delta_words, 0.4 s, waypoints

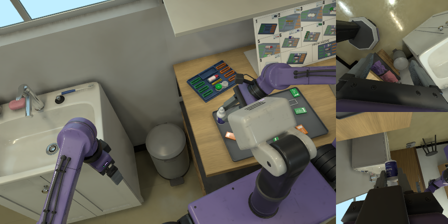R 84 797 525, -74 65 -15, 21 1 -98, 30. L -294 745 321, 0 100 0, -80 0 60, 93. Base. Camera 1827, -12 82 56, 99 14 0

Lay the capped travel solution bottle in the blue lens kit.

R down 1 tipaway 0 close 10 L down 1 B505500511
